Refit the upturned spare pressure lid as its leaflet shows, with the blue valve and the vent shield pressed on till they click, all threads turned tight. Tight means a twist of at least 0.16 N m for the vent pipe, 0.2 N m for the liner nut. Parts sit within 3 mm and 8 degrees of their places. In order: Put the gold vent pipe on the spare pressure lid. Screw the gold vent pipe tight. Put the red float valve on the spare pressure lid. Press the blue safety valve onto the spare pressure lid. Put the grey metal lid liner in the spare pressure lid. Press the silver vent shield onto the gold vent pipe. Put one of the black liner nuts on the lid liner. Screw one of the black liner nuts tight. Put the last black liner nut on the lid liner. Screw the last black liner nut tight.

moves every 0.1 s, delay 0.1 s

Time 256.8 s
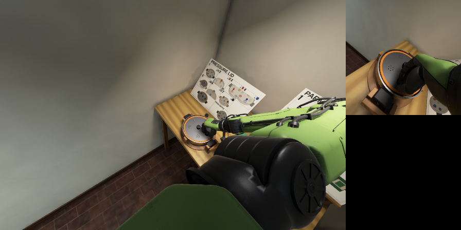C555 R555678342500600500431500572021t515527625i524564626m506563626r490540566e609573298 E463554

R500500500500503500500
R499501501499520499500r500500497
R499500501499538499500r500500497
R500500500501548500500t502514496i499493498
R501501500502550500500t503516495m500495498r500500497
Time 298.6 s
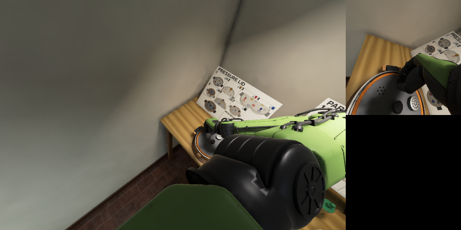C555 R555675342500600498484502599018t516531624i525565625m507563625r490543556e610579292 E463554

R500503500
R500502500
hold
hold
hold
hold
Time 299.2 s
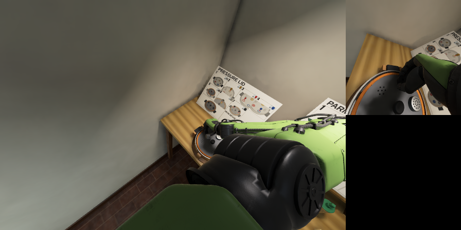C555 R555676342500600499484501599018t516531624i525565625m507563625r490543556e610582290 E463554

R500501500
R500503500
R500505499500500501500
R499504499500502501500
R500502500501516500500
R500500500501531500500
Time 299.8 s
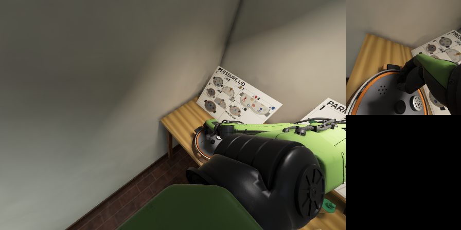C555 R555678342499600499485501599018t516531624i525564625m507563625r490543556e610584287 E463554

R499500500501539500500
R499501500500541500500
R499500500499541500500
R499500501498540500500
R499500501499540500500
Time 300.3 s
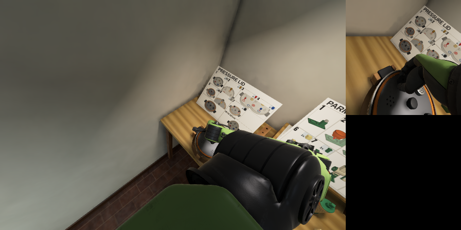C555 R555678342498600501549500587018t516531624i525564625m507563625r490543556e600606277 E463554

R499500501500540500500
R500500501500541499500
R499500501500538498500
R499500501500524499500
R500500501501509499500
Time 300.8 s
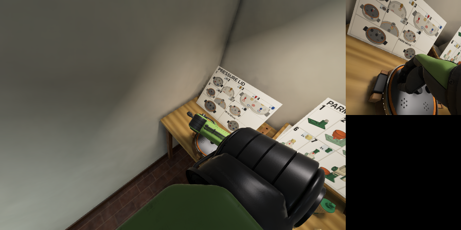C555 R554678342499600501594501533018t515531624i525564625m507563625r490543556e582622280 E463554

hold
R500500500500500500500
hold
R500500501t502512497i498493498m500495498
R501499501t501504499i499498499m500498499
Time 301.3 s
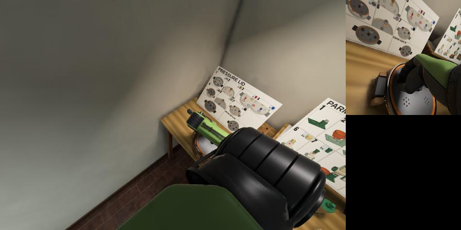C555 R554678342500600501597500526018t515531624i525564625m507563625r490543556e580623281 E463554

R501498502499497499500t500499500i500501500m500501500
R501498502498481500500t500498500i501502500m500502500
R501499502499463501500t500498500i501504500m500504500
R501499500500454501500t500497500i500505500m500504500
R500500499501453500500t500496499m500505500r500498504
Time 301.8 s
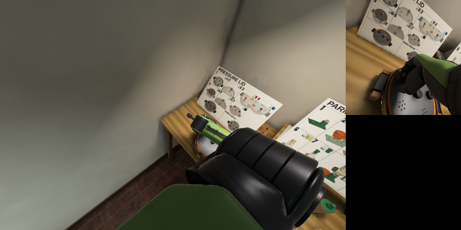C555 R555677343500600499582501558026t515526625i525568625m507566625r490543556e586619279 E463554

R499500499501453500500t500496499i499502500r500499505
R499501499501453499500r500499505
R499501499501452500500t500499500r500499505
R499500499500452501500t500501500r500499504
R500500499498453500500r500499504
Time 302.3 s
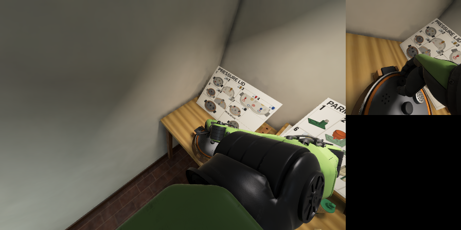C555 R555677343501600501509499600034t515522624i524570625m507571625r490541563e606597280 E463554

R499501500497453500500
R499501501498453500500
R500500500500456501500
R500499499501472501500
R500499499
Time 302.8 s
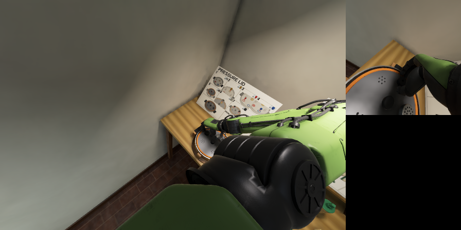C555 R554677343501600500433501575033t515523624i524570625m507571625r490540566e610574297 E463554

R500499499500499501500
hold
hold
Rt500503500i500496500m500496500
Rm500495500
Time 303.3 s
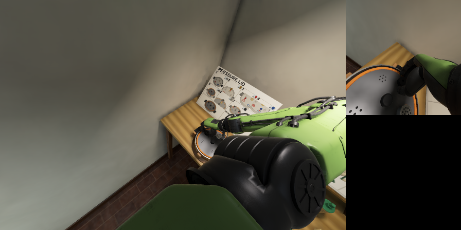C555 R554677343500600500431500572032t515523624i524570625m507571625r490540566e609573298 E463554

R500500500500500500500t500503500i500495500m500495500
Rt500503500i500495500m500495500
Ri500495500m500495500
Rt500500501i500495500m500495500
Rt500498500i500495500m499500500
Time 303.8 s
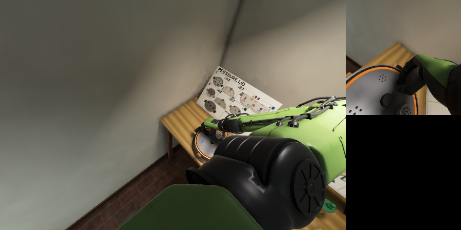C555 R554677343500600500431500572022t515526624i524563625m507563626r490540566e609573298 E463554

Rt500505499i499498499m499498499r500500499
Rt501512497i499497498m500495497r500500497
Ri499496498
R500500500500503500500t500509498m500495498r500500497
R499501501499520499500t500509498i499494498m499494498r500500497
R500500501499538499500
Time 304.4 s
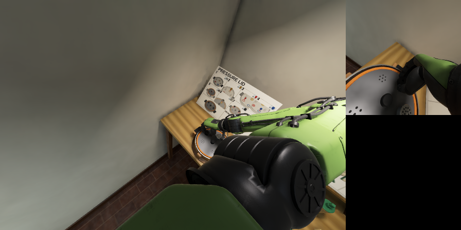C555 R554677343500600500432500573019t515528624i524562625m507563625r490540563e609573298 E463554

R501499500501548500500t501511498i499495499r500500497
R501499500502549500500t501512497m500493498
R501500500502549500500t501514496i499493498r500501497
R501500500501549500500t501514496m500492497
R501500500499549500500r500501498
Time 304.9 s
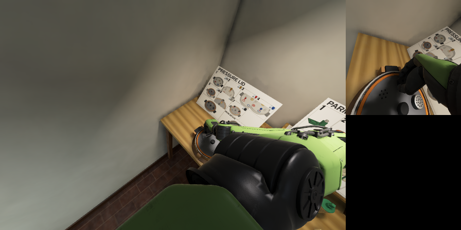C555 R554677343500600501506499600019t515528624i524561625m506562625r490541559e608592282 E463554

R501500500498549500500r500501498
R501499500498549500500
R501499500499550500500
R501499500500549498500
R500499499501545497500
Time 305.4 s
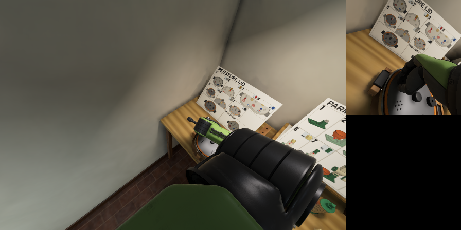C555 R554677343499600500582501557018t514528624i524561625m506563625r490542556e588617278 E463554

R500500499501529497500
hold
R502499500500502499500
hold
hold
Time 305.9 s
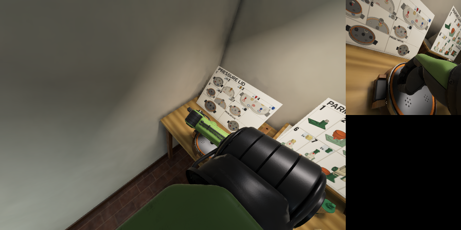C555 R554677343501600501599499517018t514528624i524561625m506562625r490542556e577624282 E463554

Rt502511497i499495498m500494497r500501500
R500499500500496500500t501504499i500499499m500498499
R501499500499480502500t500499500i500501500m500501500r500499500
R501500500499462502500t500498500i500502500m500502500r500499500
R501500500499453502500t499498500i500504500m500504500
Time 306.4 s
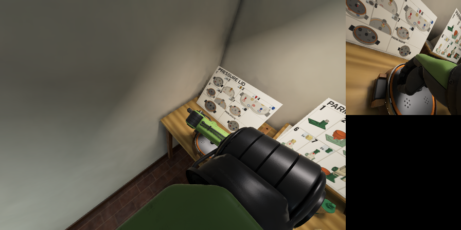C555 R555677343501600500596499528021t515526624i525561625m506563625r490543556e580622281 E463554

R500500499500450501500t499497499i500505500m500505500
R499500499501450500500t500497500i500507501m500506500r500499504
R498500500501450500500r500499505
R498500500501450500500t500501500r500499505
R498500499500450500500t500502500i499502500r500499506
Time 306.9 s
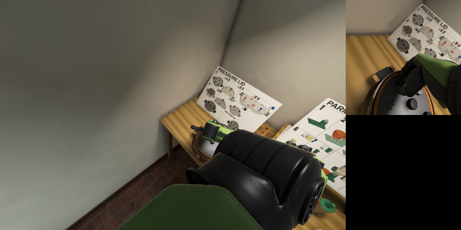C555 R555677343501600500540499592033t515521624i524569626m506570625r490541559e601604278 E463554

R499500499498450500500
R499500500497450500500r500500503
R498501501498451501500
R499500500500454501500r500500501
R500499499500470501500
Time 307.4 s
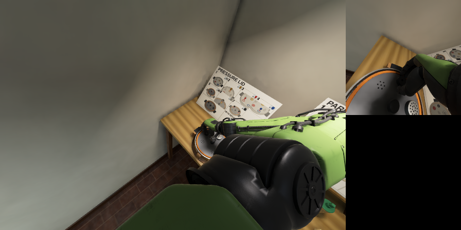C555 R554677343501600499452501588032t515523624i523571626m506570625r490540565e610577294 E463554

hold
hold
hold
R500500500500500500500t500503500i500495500m500496500
Rt500504500i500494500m500495500
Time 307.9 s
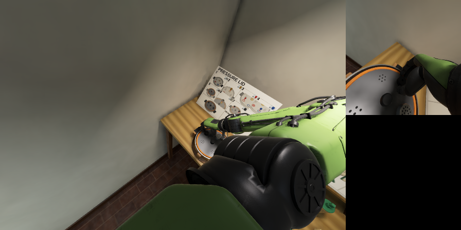C555 R554677343501600500431501572032t515523624i523571626m506570625r490540566e609573298 E463554

Rt500504500i500494500m500495500
Rt500503500i500494500m500495500
Rt500503501i500499500m500495500
Rt500501500m500495500
Rt500503499i500495499m500498499
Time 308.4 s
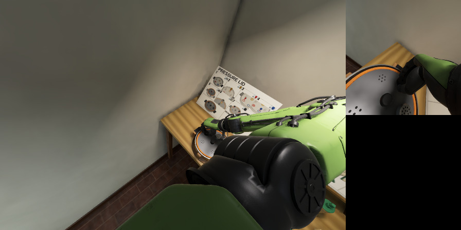C555 R554677343500600500431501572021t515528625i524565626m506563626r490540566e609573298 E463554

Rt501509497i499492498m500497498r500500498
R500501500500503500500t501511497i499492498m500496497r500500497
R499501500500520499500i499492498m500494498
R500500500499539499500r500500497
R501500500500548500500t502513497i498492498r500500497
R501500500502549501500t503514497i498491498
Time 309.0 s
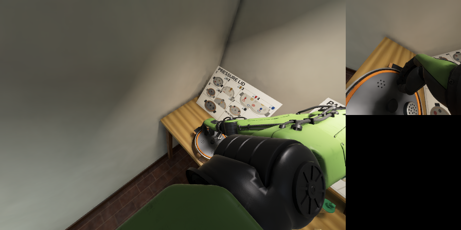C555 R554677343501600499461501592019t514528624i525563626m507561625r490540562e610577294 E463554

R501500500502550500500t503516495i498491497m499494497r500501497
R500500500501550500500
R500500500499549500500m499495498r500501497
R500500501498549500500t504515496i498490497
R500500501498549500500
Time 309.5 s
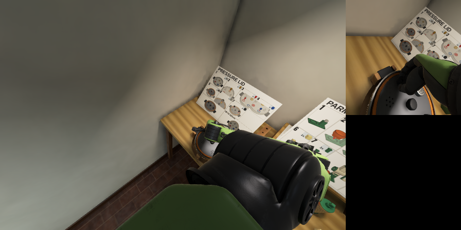C555 R554677342499600500549500587017t514529624i524563626m506561625r490541557e601604277 E463554

R501500501499549500500r500501499
R501500501501549499500
R500500501501546497500
R500500501500529497500
R500500502500511498500
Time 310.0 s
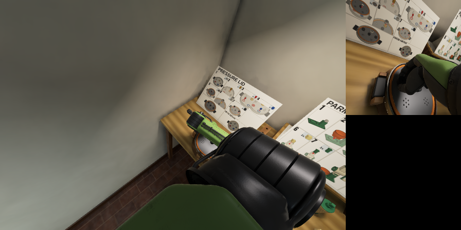C555 R554677342501600500598499521017t514530624i524563626m506561625r490542556e580623281 E463554

hold
hold
R501500501t503507498i499494498m500497499
R501500501500496500500t500501500i500501500m500500501
R502500502500480502500t500499500i500502500m500502500
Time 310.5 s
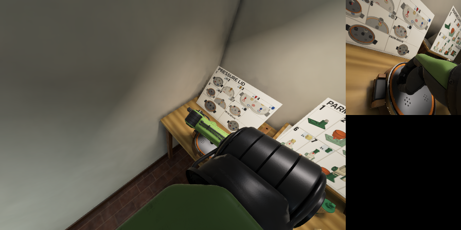C555 R554677342501600500598499517018t513529624i524563626m506561625r490542556e577624282 E463554

R501500502499462502500t500498500i500503500m500503500
R501500501499453501500t500497500i500504500m500504499
R500500500500451500500t500495500i500507500m500507500r500499502
R500500499501450500500t501496500i500505500r500499505
R499500499502450500500i500502499m501503500r500499505
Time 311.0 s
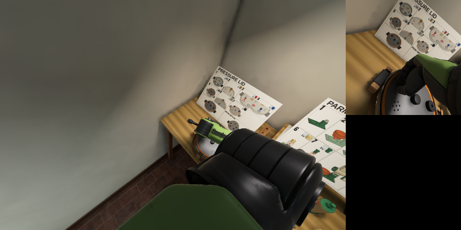C555 R554677343500600499563501578031t513523624i524570626m505568625r490542558e592614277 E463554

R499500499501450500500t501501500m501501500r500499506
R499501499500450500500r500499505
R500501500499451500500
R499500501498451500500
R499500501498450500500
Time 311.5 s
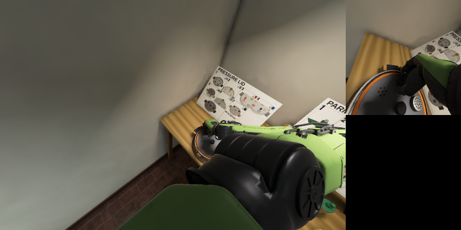C555 R554677343501600500478500597032t515523624i524571625m506570625r490540565e609587286 E463554

R500500499500453501500
R501499499500470501500
R501499499500489501500
hold
R500500500
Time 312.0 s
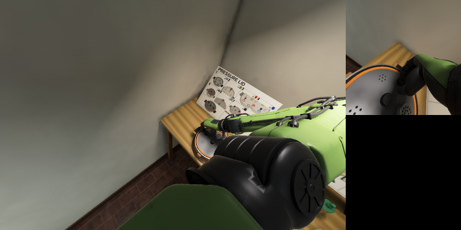C555 R554677342500600500430500572032t515523624i524571625m506570625r490540566e609573298 E463554

Rt500504500i500497500m500496500
Ri500496500m500495500
Rt500504500i500496500m500495500
Rt500504500i500496500m500495500
Rt500501500i500496500m500495500
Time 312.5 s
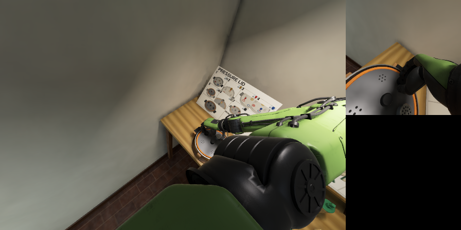C555 R554677342500600500431500572024t515527624i524566625m506565625r490540566e609573298 E463554

Rt500499500i500496500m500495500
Ri500498500m500500499
Rt501507499i499499500m500497499
Rt501514497i499497499m500495498r500500497
Rt502518495i499494498m499492497
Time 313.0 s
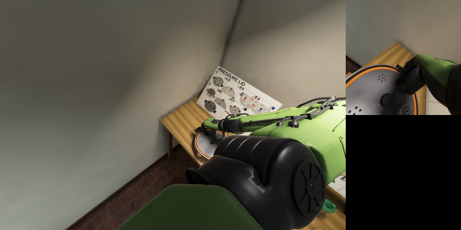C555 R554677343500600500431500572021t515528624i524564625m507563625r490540565e609573298 E463554

R499500500500503500500r500500497
R499501501499520499500i499492498m499491497r500500497
R499500501499538499500
R500499500501548500500i499494498m500493497r500501497
R500500500502550500500
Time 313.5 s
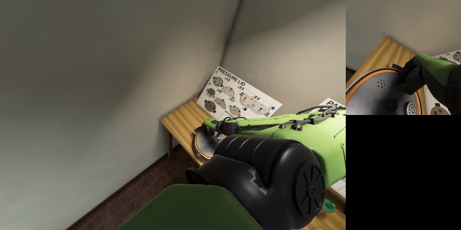C555 R554677343501600499461501592018t515529624i524563625m506561625r490540560e610577294 E463554

R500500500502550500500r500501497
R500500500501550500500
R500500501499550500500
R500500502499549501500t501516495r500501499
R500499502499549501500
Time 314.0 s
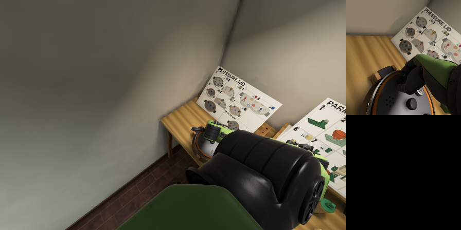C555 R554678343500600500549500587018t515529624i524563625m506562625r490542557e601605277 E463554

R501499501499549500500
R501500501500549498500
R500499501501546497500
R500499501501530497500
hold
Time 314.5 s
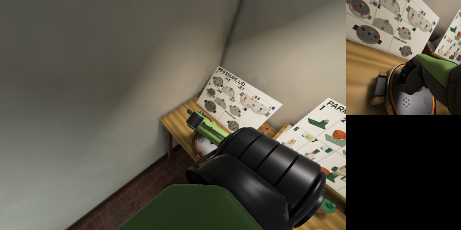C555 R554677342501600500598499521018t514530624i524563625m506562625r490543556e580623281 E463554

hold
Rt502511498i499494499m500494498
R502499501500497500500t501504499i500498499m500498499
R502500502500480501500t500499500i500501500m500501500
R501500502499462502500t500499500i500503500m500503500
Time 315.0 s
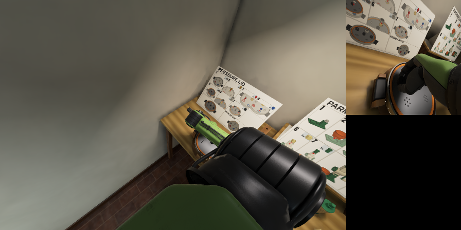C555 R554677342501600500598499518019t514528624i524563625m506562625r490543556e577624282 E463554

R501500500499452502500t500498499i500504500m500504500
R500500499500450500500t500497499i500505500m500504500
R499500499501450500500t500497500m500505500r500499504
R498500500502450500500t500497500i500503500m500504500r500498506
R499501499501450500500t501499501r500498506
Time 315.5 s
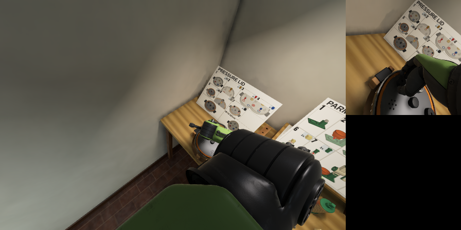C555 R554677343500600500548500588031t514523624i524569625m506569625r490542559e597610277 E463554

R499501499500450500500r500499505
R499500499499450500500r500500504
R499499500498450500500t500501500
R499500500498450500500
R499500499500453501500
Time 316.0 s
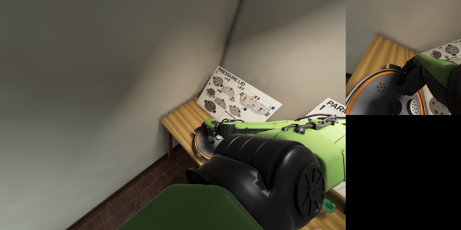C555 R554677343501600500460501592033t515523625i524570625m506570625r490540566e610582290 E463554

R500499499500471502500
R501499499500489501500
hold
hold
hold
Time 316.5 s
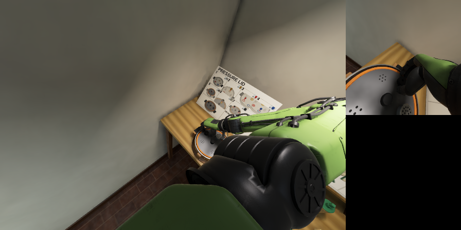C555 R554677343500600500431500572032t515523625i524570625m506570625r490540566e609573298 E463554

hold
Rt500506500i500497501m500495500
hold
Rt500505500i500496500m500495500
Ri500494500m500495500
Rt500499500i500494500m500495500
